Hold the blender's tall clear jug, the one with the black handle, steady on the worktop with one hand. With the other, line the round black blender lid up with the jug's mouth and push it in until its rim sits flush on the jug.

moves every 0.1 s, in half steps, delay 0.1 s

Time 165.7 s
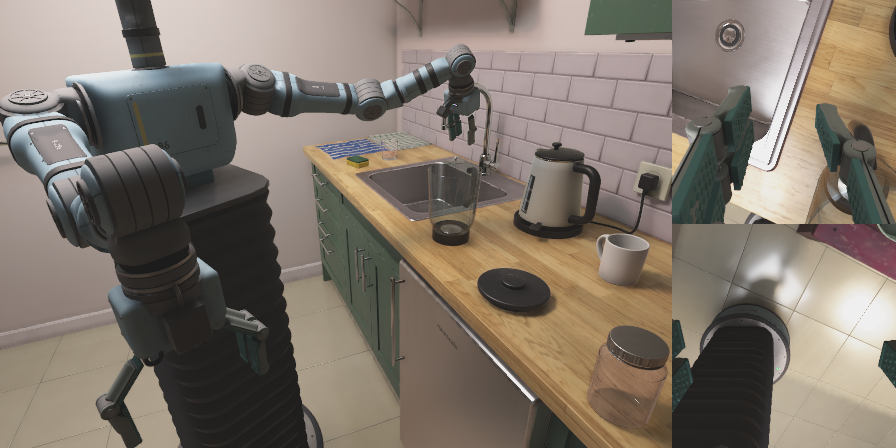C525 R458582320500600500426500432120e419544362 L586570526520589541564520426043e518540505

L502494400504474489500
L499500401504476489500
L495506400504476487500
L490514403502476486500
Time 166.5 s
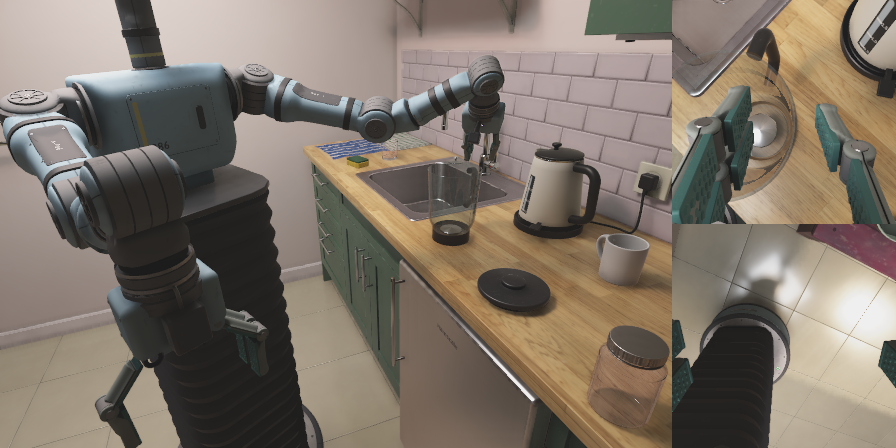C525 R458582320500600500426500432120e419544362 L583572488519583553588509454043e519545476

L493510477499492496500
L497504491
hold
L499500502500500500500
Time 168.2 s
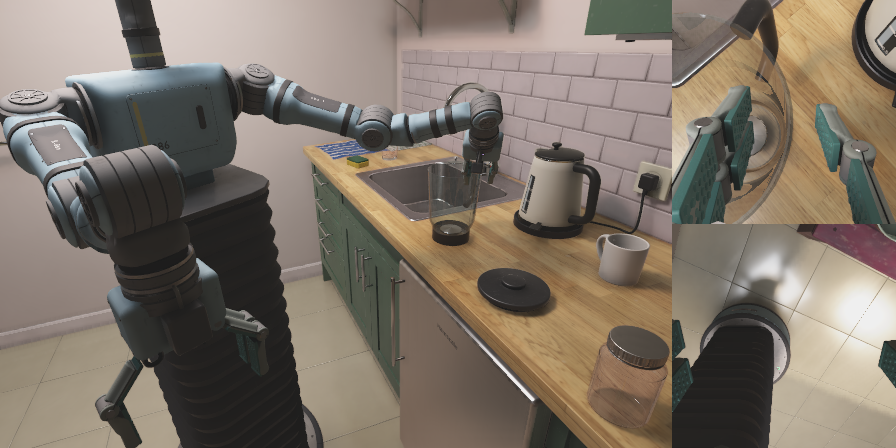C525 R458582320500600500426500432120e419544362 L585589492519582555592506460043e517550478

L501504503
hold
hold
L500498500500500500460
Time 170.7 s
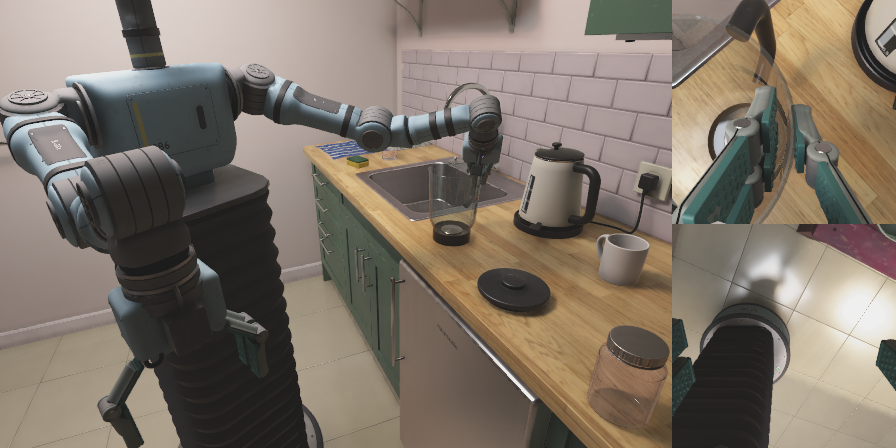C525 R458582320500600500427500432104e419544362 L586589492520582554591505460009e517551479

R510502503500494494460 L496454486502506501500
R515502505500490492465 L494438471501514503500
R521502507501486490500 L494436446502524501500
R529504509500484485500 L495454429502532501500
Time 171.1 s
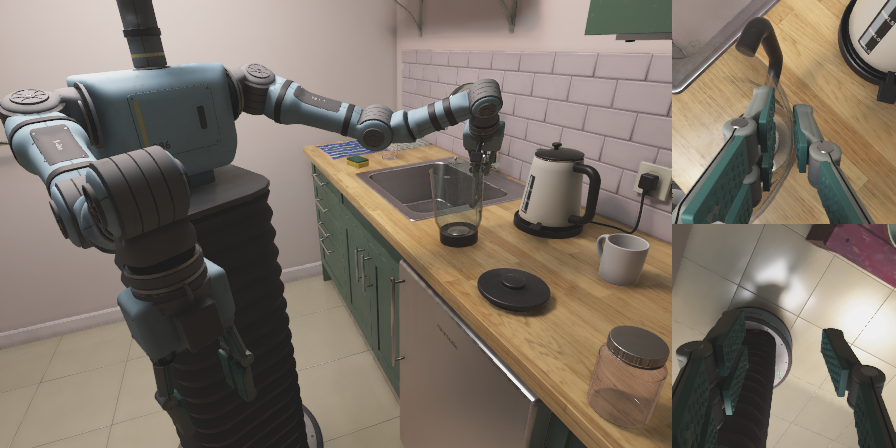C525 R462583321506600501432505427050e419544362 L585578486525582552587505450011e517550476

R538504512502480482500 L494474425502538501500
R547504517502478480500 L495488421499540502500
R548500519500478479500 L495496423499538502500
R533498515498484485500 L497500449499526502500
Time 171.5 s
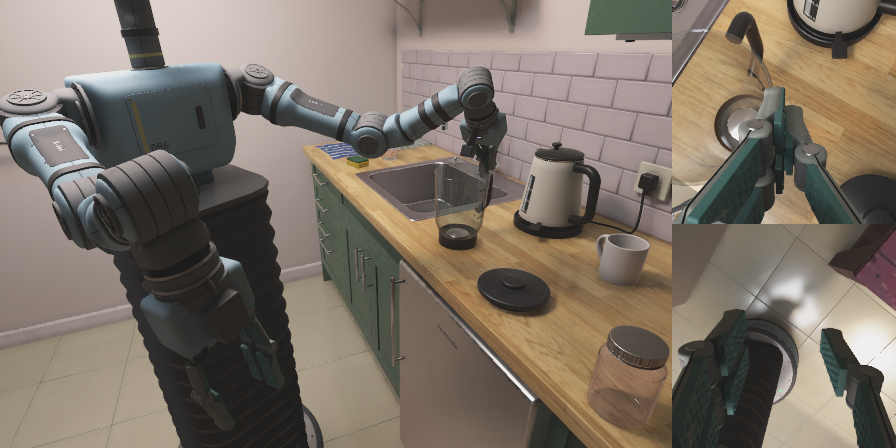C525 R471583325519598504446514417050e420545364 L584574469539581544569506428000e515553471

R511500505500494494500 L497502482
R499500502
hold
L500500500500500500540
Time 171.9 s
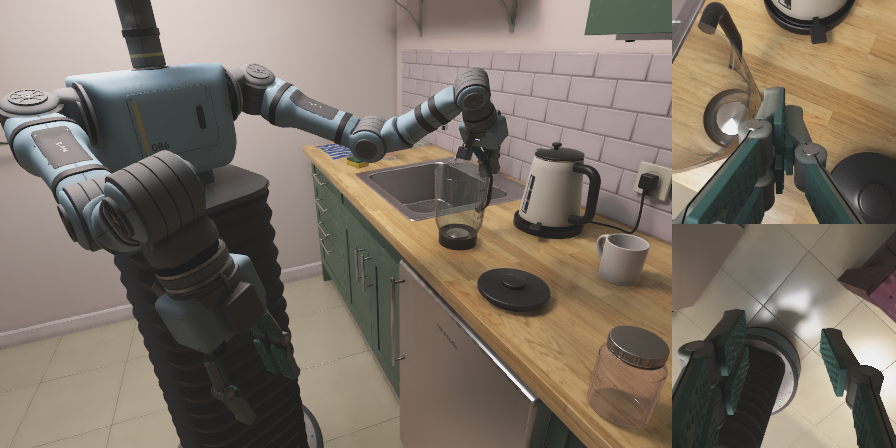C525 R473583325522598504448515416050e420546364 L584574467540582542566506425000e514554470

R504500501501498498500 L500498500500500500540
R511500505499494496500 L498498499503500499540
R526498512499488489500 L496498501503500497540
R542496521499482483500 L494498500504498495540
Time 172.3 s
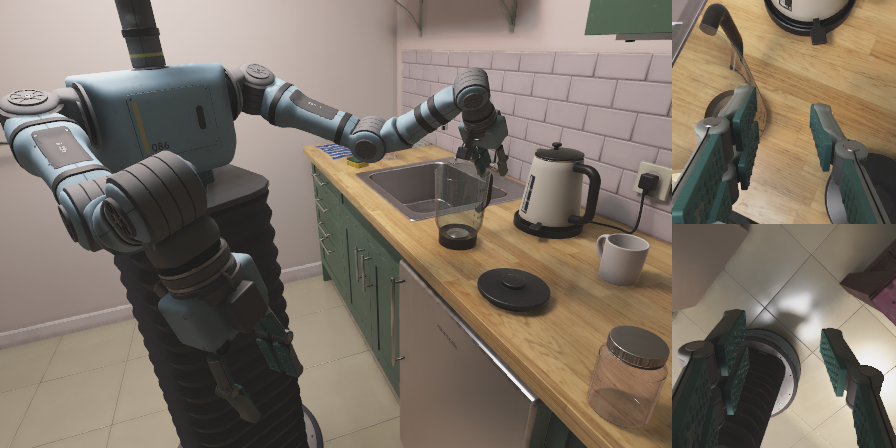C525 R476583327525597505453517413050e421546365 L584574467541581543566506425056e514555470

R556494530499478477500 L493496502506498494540
R568492536497472468500 L492494504509498490540
R577488543497470463500 L491492503512496489531
R576482545497470463500 L487490500514496488500
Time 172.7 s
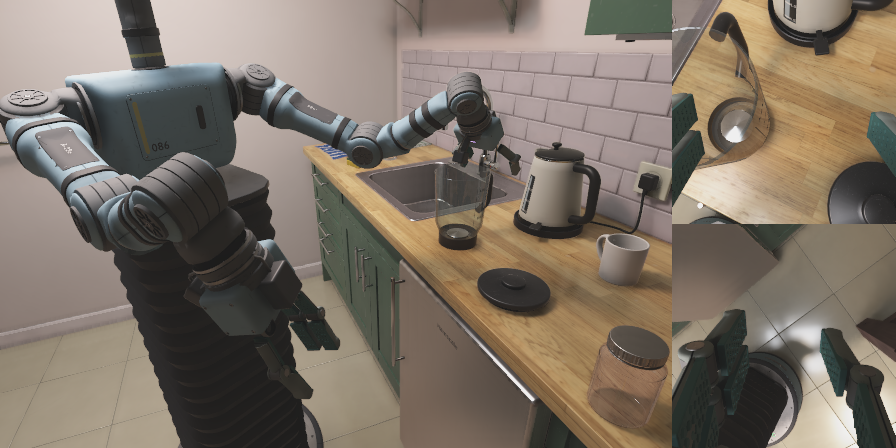C525 R490582334543590510475523406050e423548368 L582573468545575548568506427120e512558469

R574476546497472463500 L485490502515496486500
R571474549497474461500 L482488503515494484500
R568470550497476461500 L480486504515494484500
R566464550496476459500 L477486506515494484500
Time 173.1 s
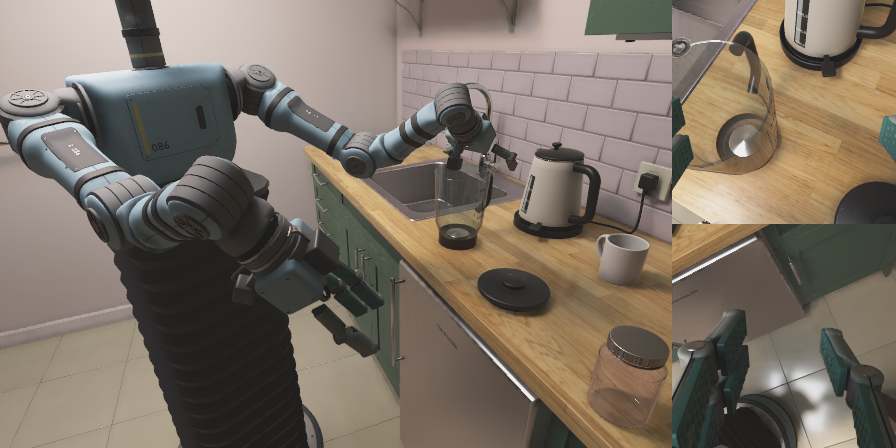C525 R505576345563576519500524403050e425550371 L578570468552563558571506430120e508564467

R562460549496480459500 L473484506515494484500
R558458549496482459500 L471484506515492484500
R556452549498484460500 L469482507516492482500
R552450548499486458500 L467480506516492482500
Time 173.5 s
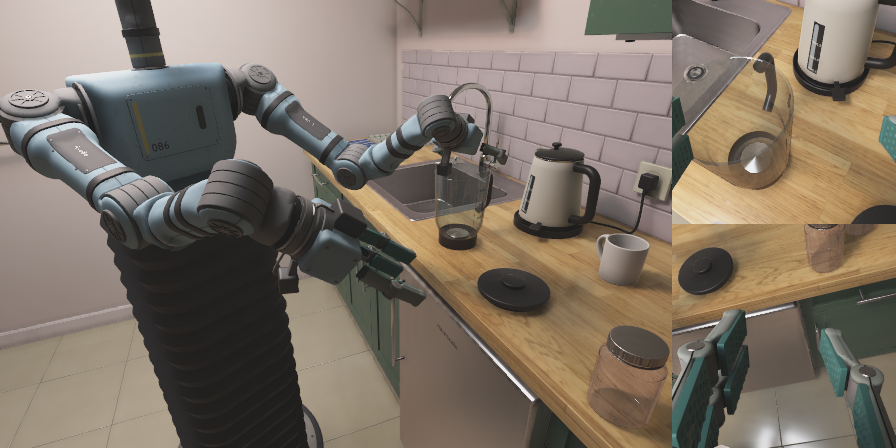C525 R517568354577559526518518403050e427551374 L573567469556552565574504433120e504569466

R546446546499488458500 L464480508515490484500
R541444542498490460500 L464482508515490486500
R538444539498494460500 L467482506514492488500
R534442538498496460500 L471484506512492489500
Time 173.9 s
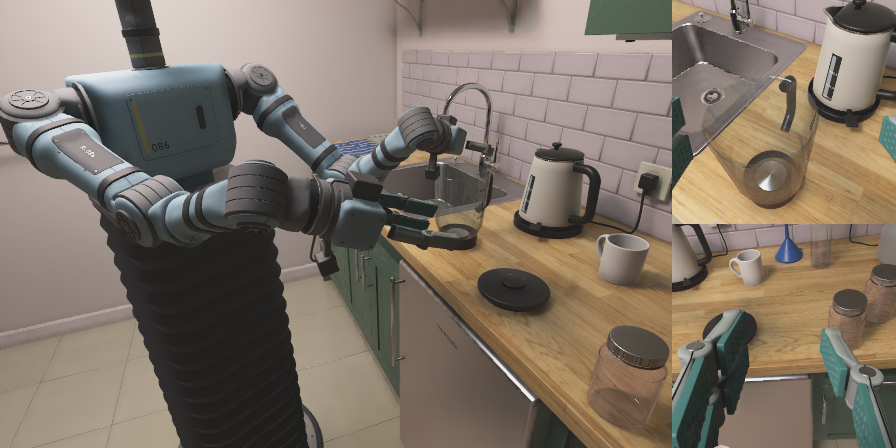C525 R527557363588535532531509405050e429553379 L565563471557538573578502438120e499574464

R530446532501498463500 L475486507509492490500
R523452526502500467500 L479488506509494492500
R514466515501502477500 L486492504506496494500
R508476509500502485500 L491494501
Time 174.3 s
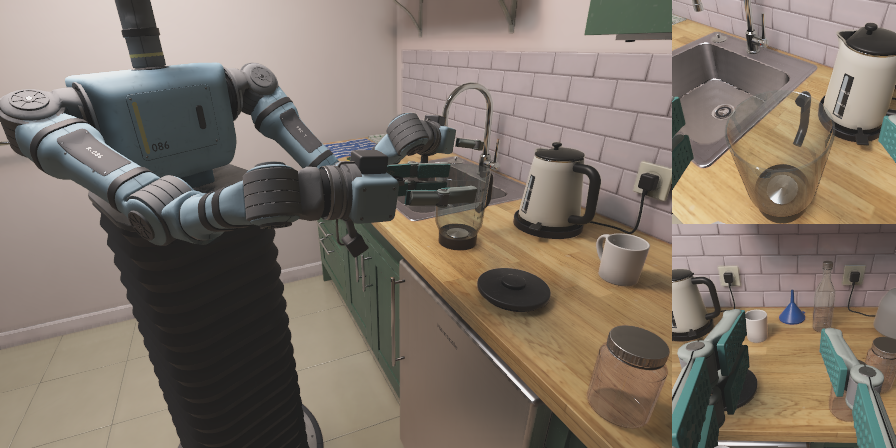C525 R533545370594511533533501406050e431555384 L560560472556529577581500441120e494578463

R505488506500500492500 L494496500503498499500
hold
hold
R498500499
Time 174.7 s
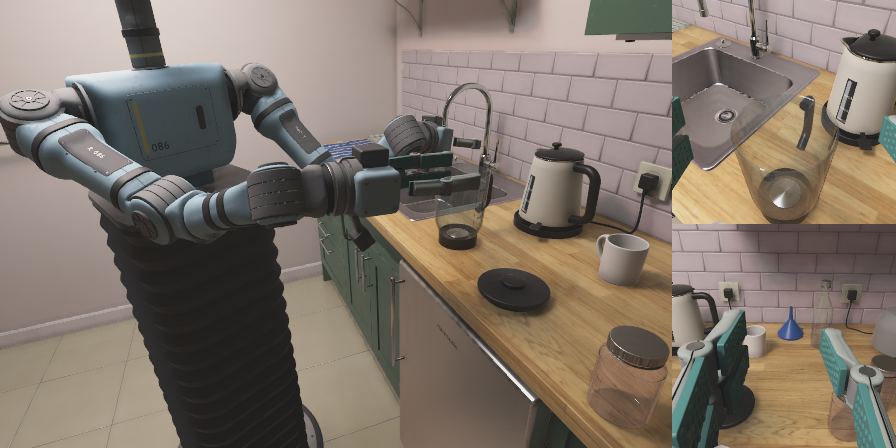C525 R534544371594507533533500406050e431555384 L559559472556527578581500442120e494578463

hold
hold
L500500500
hold
L500500500
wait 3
R500504500e500506500 L500506500e500506500
R500514500e500516500 L500516500e500514500
R500526500e500528500 L500526500e500526500
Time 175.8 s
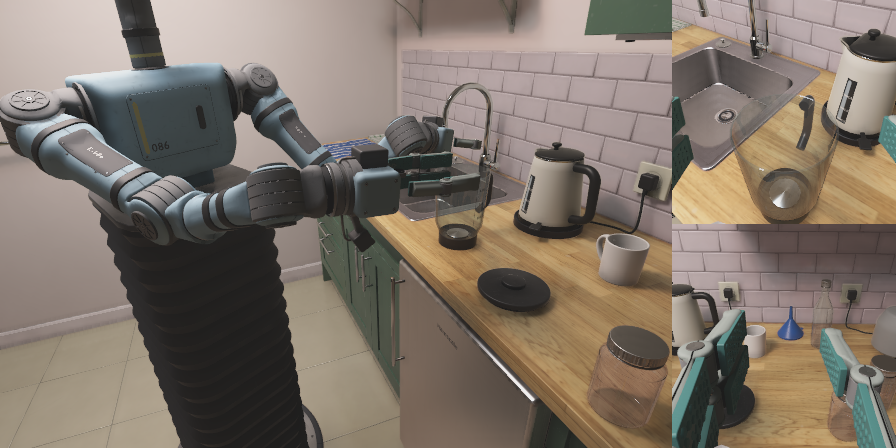C525 R534545371594507533533500406050e431556384 L560561472556528578581500442120e494579463

R500536500e500538500 L500534500e503536499
R500544500e500546500 L500542500e500544500
R500550500e499548502 L500550500e499546502
R500552500e497548501 L500552500e497546503
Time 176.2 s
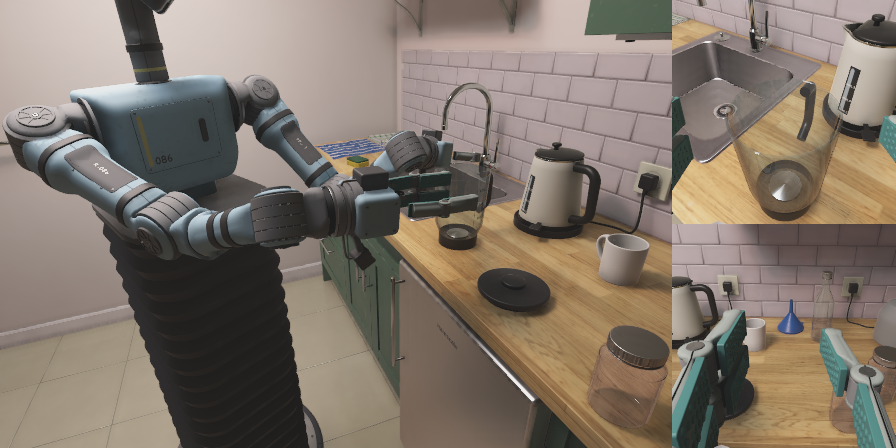C525 R534553371594507533533500406050e431565384 L560569472556528578581500442120e493589463

R498544499e500544500 L500546500e500544500
R498540499e500542500 L497540501e501542498
R500540500e500542500 L497540501e500542500
R500542500e500542500 L500542500e500542500
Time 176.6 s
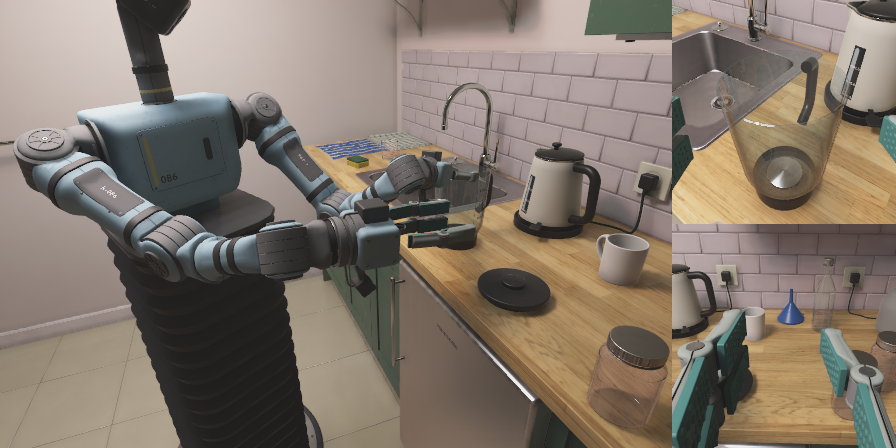C525 R533564371594507533533500406050e431575384 L560580472556528578581500442120e493598463

R500542500e500544500 L500542500e500542500
R500544500e500546500 L500544500e500544500
R500544500e500546500 L500544500e500544500
R498542499e500544500 L500542500e500542500
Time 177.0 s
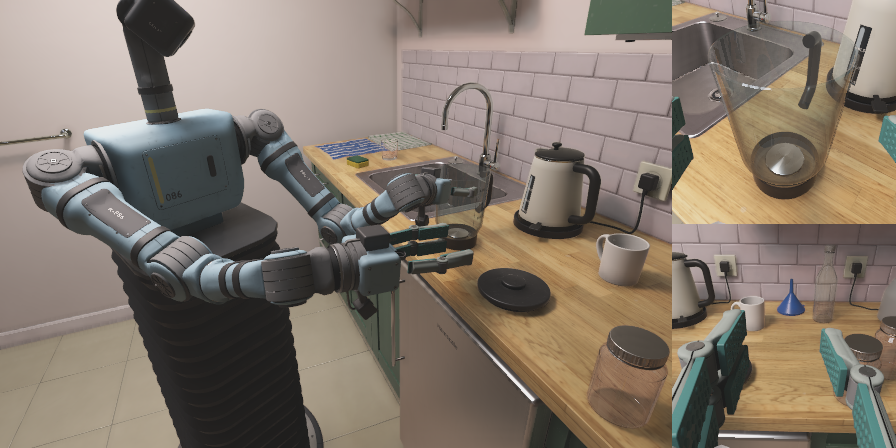C525 R534574371594507533533500406050e431585384 L560589472556527578581500442120e493608463

R498538499e500542500 L498538499e501540498
R500538500e500542500 L498538499e501540498
R500542500e500542500 L500542500e500542500
R500542500e500544500 L500542500e500542500
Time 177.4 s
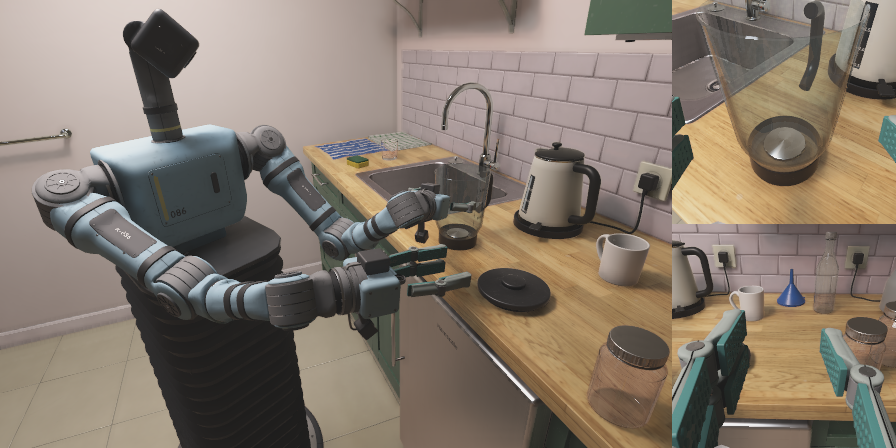C525 R534582371594507533533500406050e431594384 L560598472556528578581500442120e493617463

R500544500e499546502 L500544500e500544500
R500542500e500544500 L500542500e500542500
R498542499e500544500 L499542502e500542500
R498538499e500542500 L497540501e500540500
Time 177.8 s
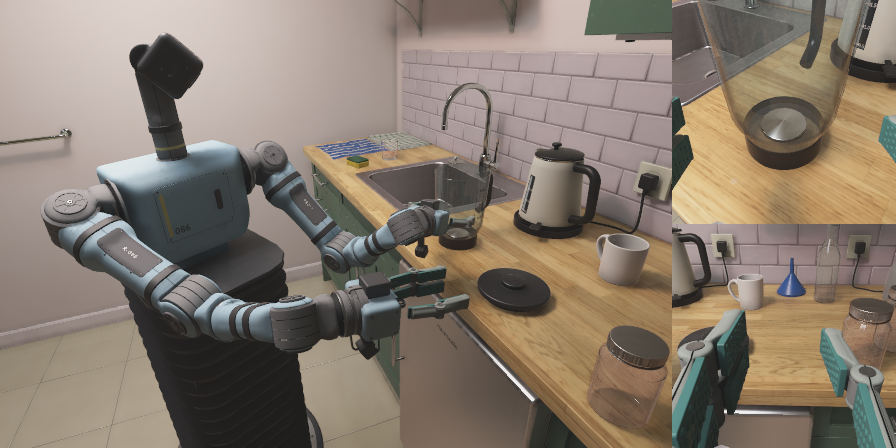C525 R534592371594507533533500406050e431603384 L560608472556527578581500442120e493626463

R499536502e500540500 L498534499e503538499
R499524502e502532501 L500524500e504530495
R500514500e500520500 L500514500e503518497
hold
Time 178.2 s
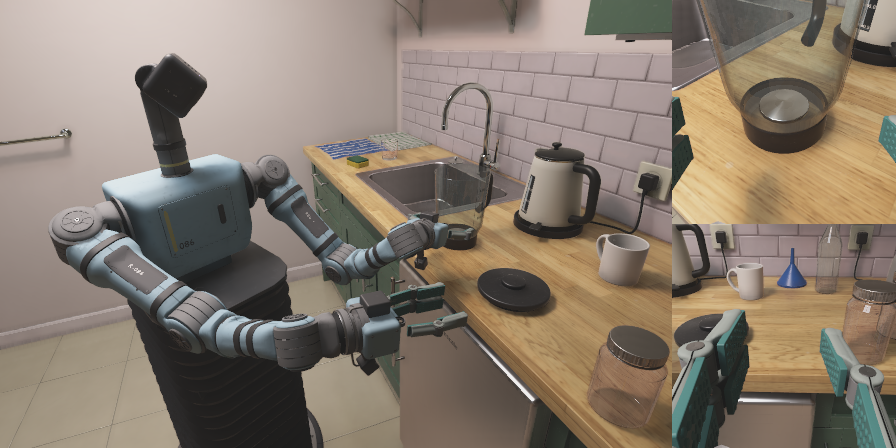C525 R533598371594507533533500406050e431610384 L560614472556528578581500442120e494633463

hold
L501502504
L507506511
L514508521
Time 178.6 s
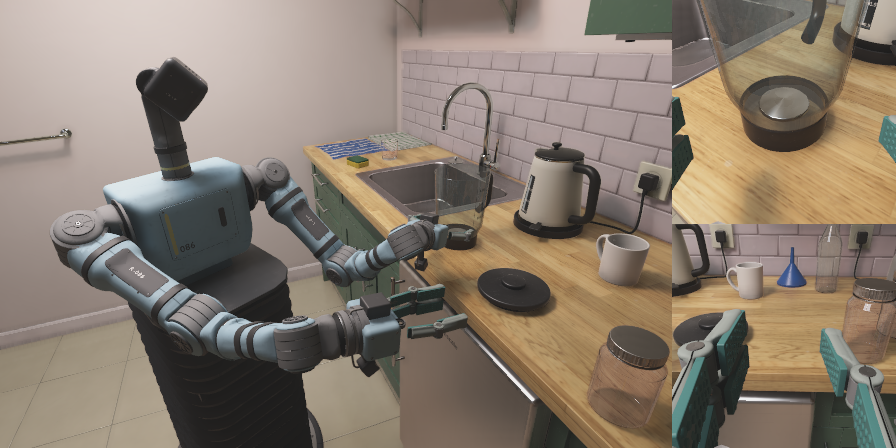C525 R533598371594507533533500406050e431610384 L560614473556527578581500442120e494633464

L520508529
L525510539498498499500
L531514547
L530514545
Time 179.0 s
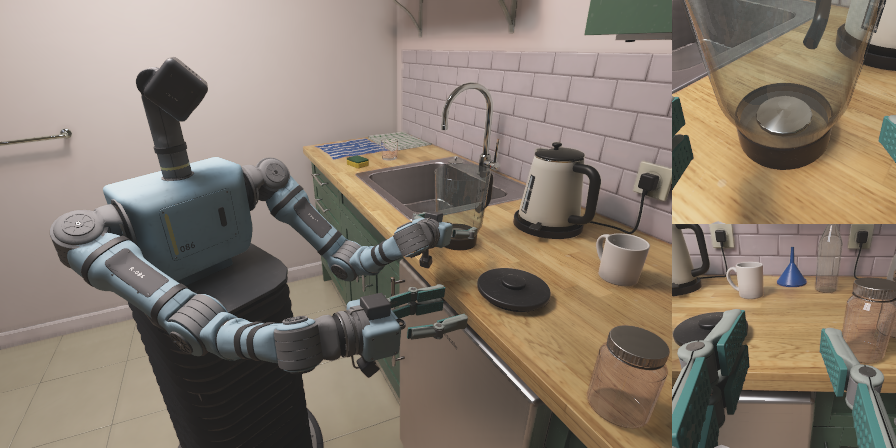C525 R534599371594507533533500406050e431610384 L565617480555528579582500443120e499632473

L524510537
L517508526
L510506516
L506504508
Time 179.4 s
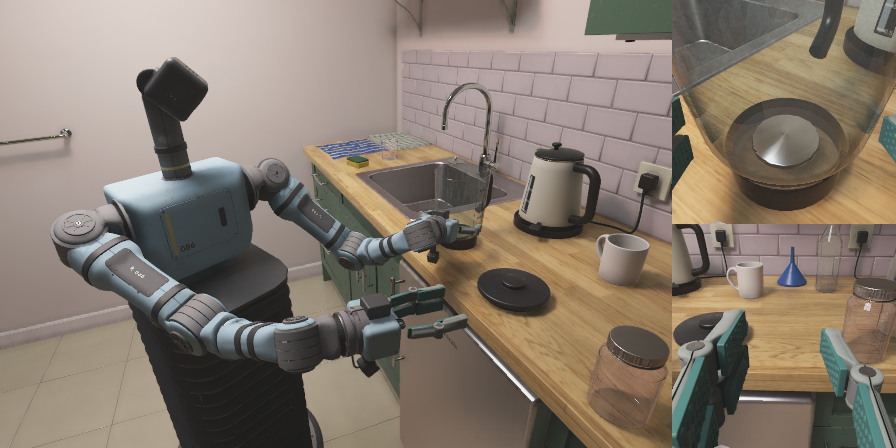C525 R534599371594507533533500406050e431610384 L570619487555528579582500443120e501631480

L505502506
hold
hold
L498500499500500500491
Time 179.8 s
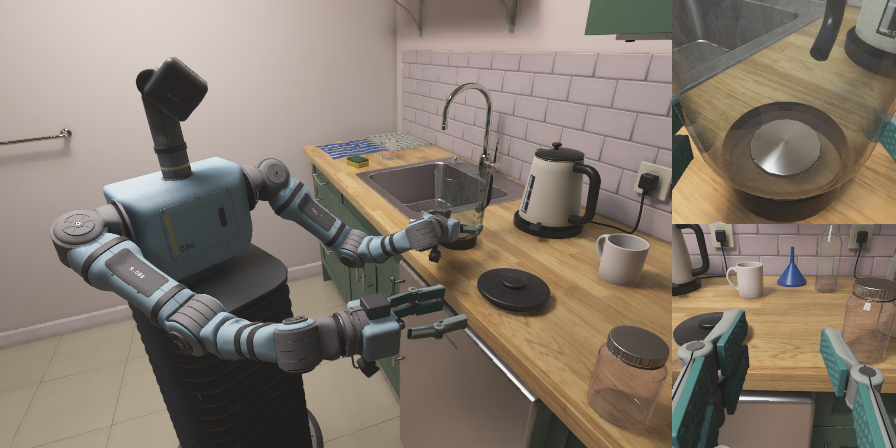C525 R534599371594507533533500406050e431610384 L571619488555528579582500443120e501631481

hold
L500500500
hold
hold
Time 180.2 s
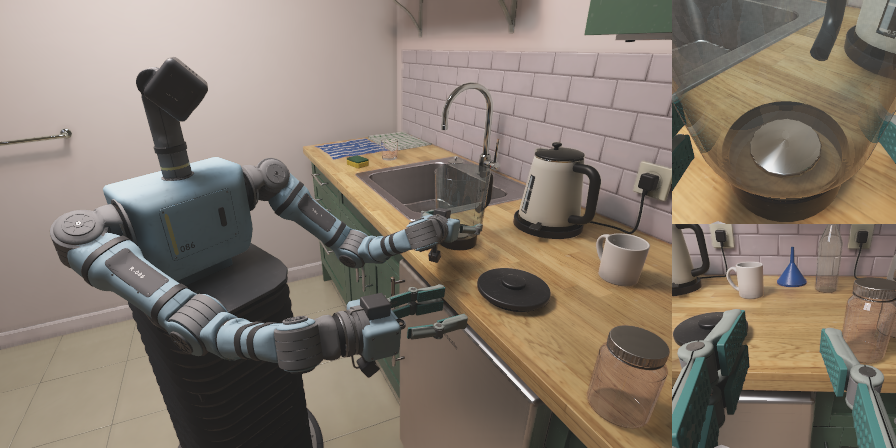C525 R534599371594507533533500406050e431610384 L571619488555528579582500443119e501631481

L500500500500500500490
hold
hold
L503500497500504500500
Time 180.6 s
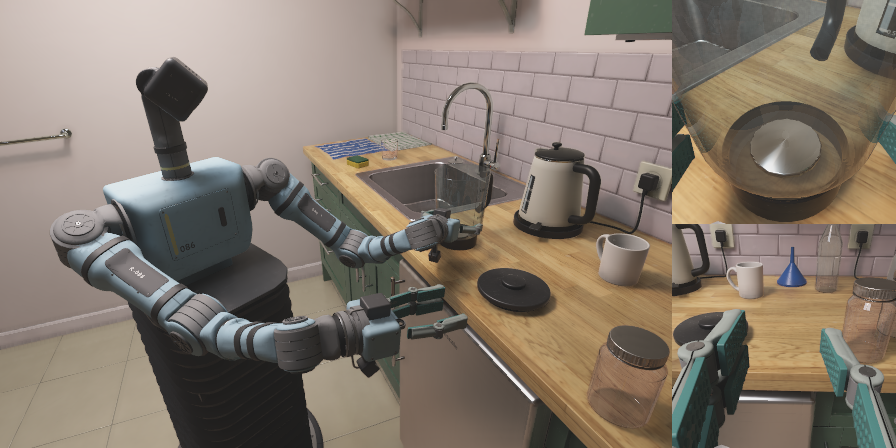C525 R534599371594507533533500406050e431610384 L571619488555528579582500443118e501631480

L509500492500508500500
L515500484500514500500
L522500477501520498500
L528500469501528498500
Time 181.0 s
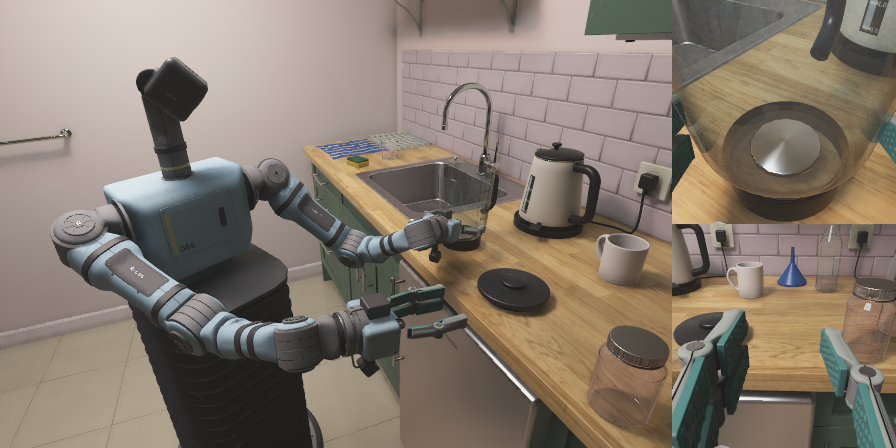C525 R534599371594507533533500406050e431610384 L573619486561528574577500437118e501631481

L534500465500534500500
L536500465500536500500
L536500465500536500500
L535500469501534498500
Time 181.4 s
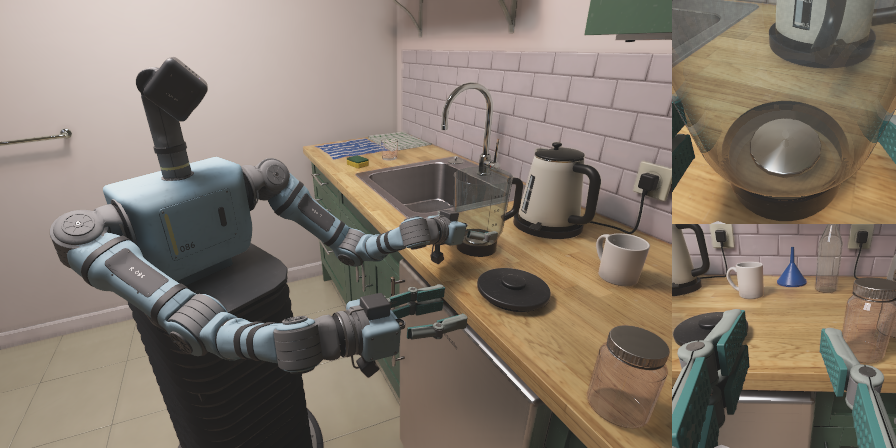C525 R533599371594507533533500406050e431610384 L582619478580528554556500417118e501632486

L533498468500536500500
L532498470500536500500
L532498472501536498500
L531498474501536498500
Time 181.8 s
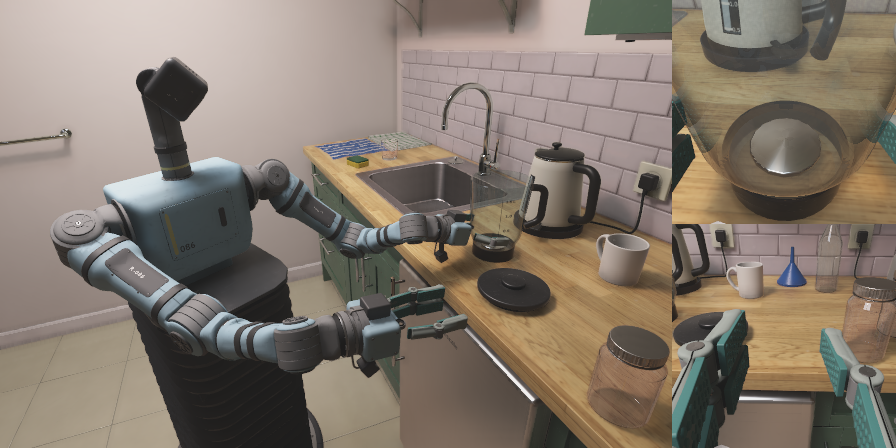C525 R534599371594507533533500406050e431610384 L589619471591528530531500405118e502630495

L528498477501536498500
L528498477501534498500
L527498479501534498500
L527498479500534500500
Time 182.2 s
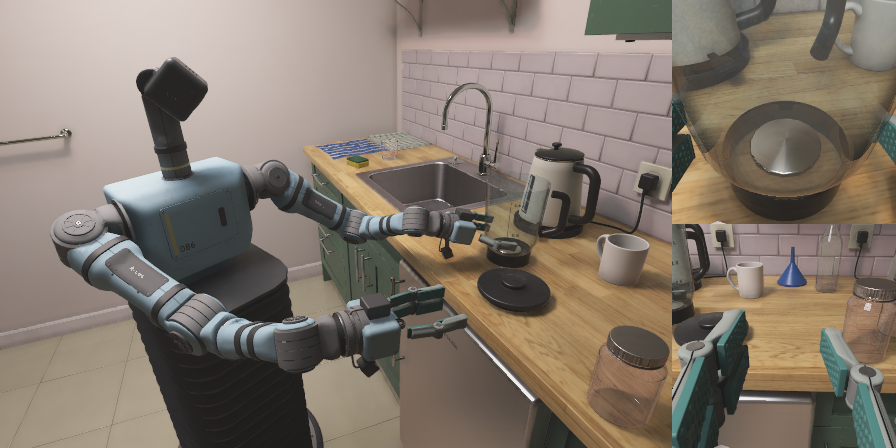C525 R534599371594507533533500406050e431610384 L596619466596527504504500400118e504624507

L525498481500534500500
L527498481501536498500
L527500481501536498500
L526500483500532500500
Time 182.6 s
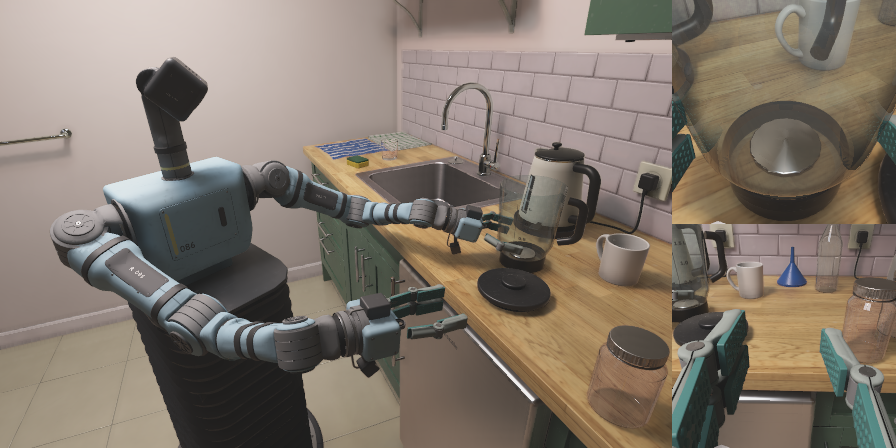C525 R534599371594507533533500406050e431610384 L602619461593527476475500403118e506616515

L524500482502530501500
L524498484500530500500
L523498488501524498500
L522498490501520498500
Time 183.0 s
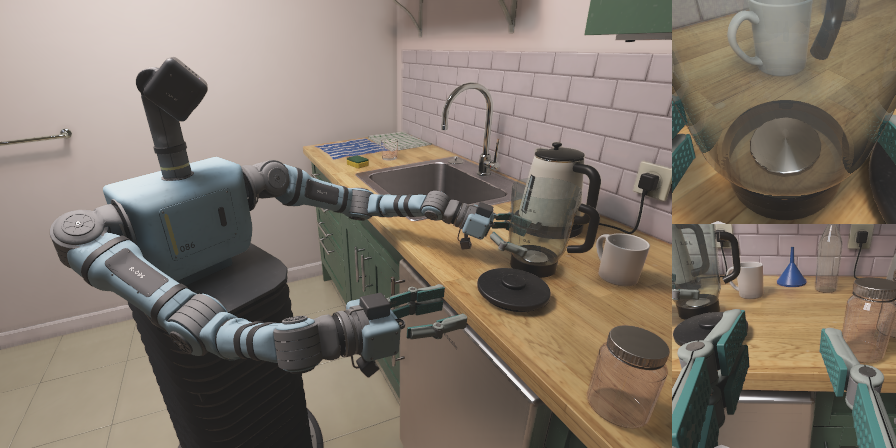C525 R534599371594507533533500406050e431610384 L607619457585528455453500412118e508613515

L519498491501518498500
L517498493499516497500
L517498493501514498500
L517498493501512498500
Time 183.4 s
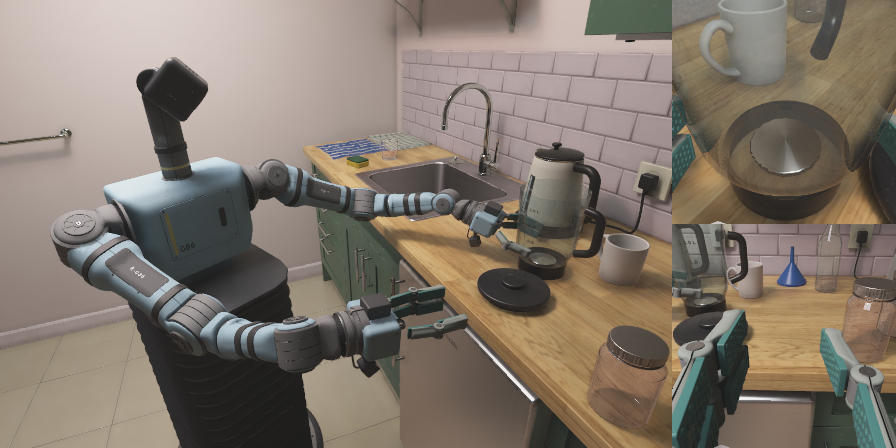C525 R534599371594507533533500406050e431610384 L610619455578528444442500419118e510612512

L511498493498510499500
L508498496498508499500
L503496497501504498510
hold
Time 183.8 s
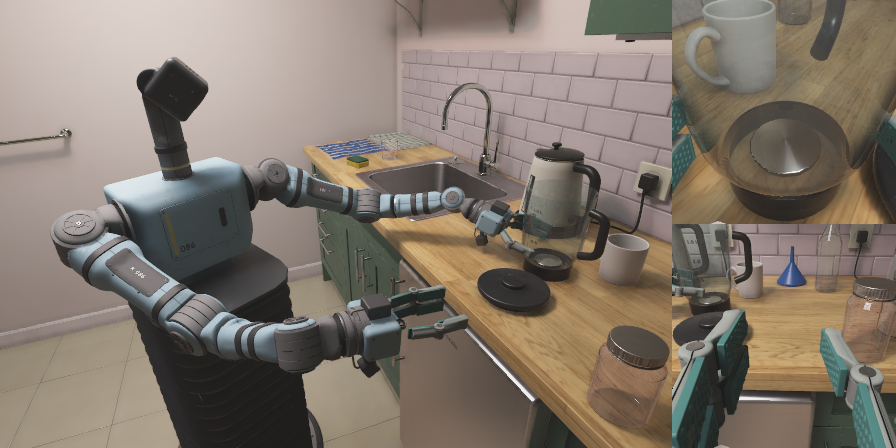C525 R534599371594507533533500406050e431610384 L612619454573527438435500424119e512611506

hold
hold
hold
L494500505
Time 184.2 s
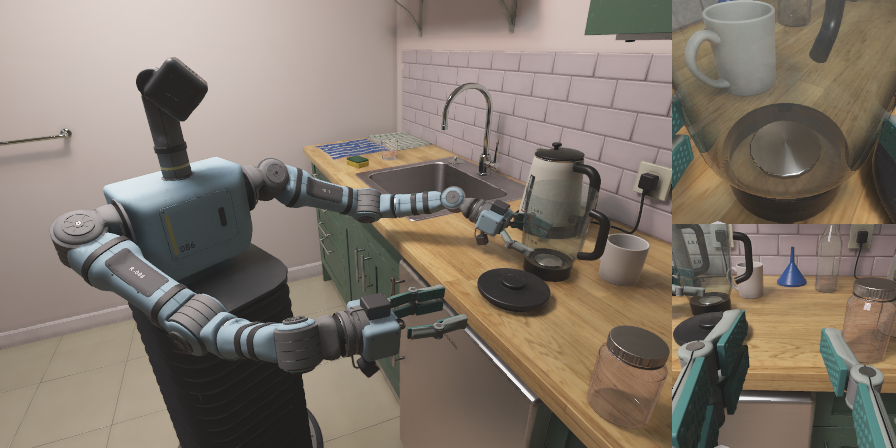C525 R534599371594507533533500406050e431610384 L612619454574527438436500423120e512611506

L491498510
L483494516500498500500
L478490518499496502500
L475490513501492503500
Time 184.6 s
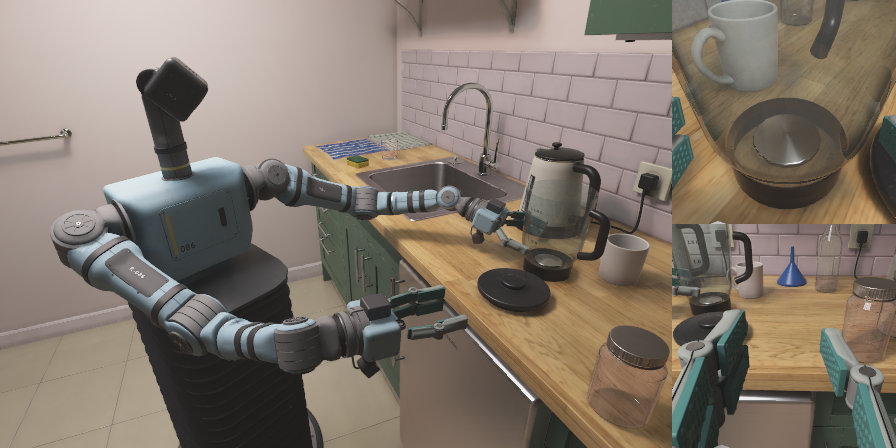C525 R534599371594507533533500406050e431610384 L609618457575527439437500422120e510610513

L477492506503486505500
L480496496505478506500
L485494489504470508500
L487494488504464508500
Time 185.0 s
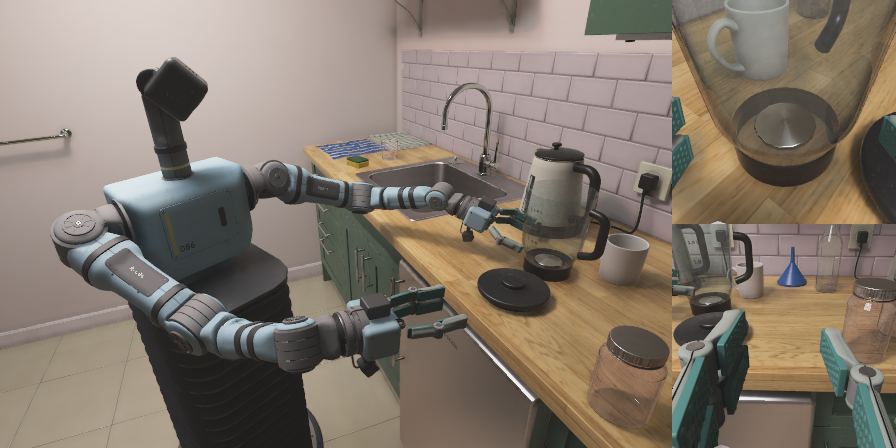C525 R534599371594507533533500406050e431610384 L605617457581531450448500415120e509609518

L489492488504462508500
L492492487504462508500
L493494483501462509500
L493496481501462509500
